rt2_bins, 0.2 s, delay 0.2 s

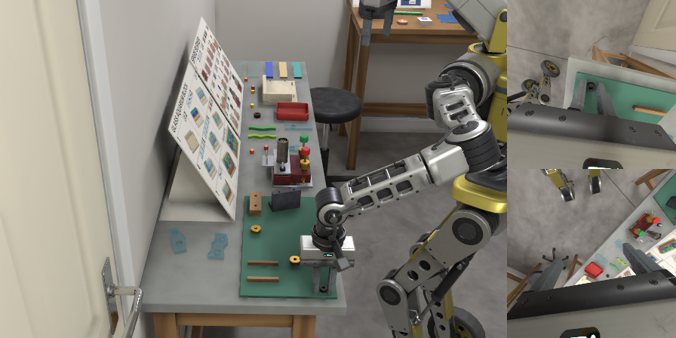R 339 36 363, 0 0 -100, 0 100 0, 110. L 89 654 21, 0 0 -100, 79 61 0, 20. Camera -366 1484 889, 53 -67 -52, -78 -62 1

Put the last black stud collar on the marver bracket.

0 128 128 128 128 128 128 0 128 127 134 128 128 128 254
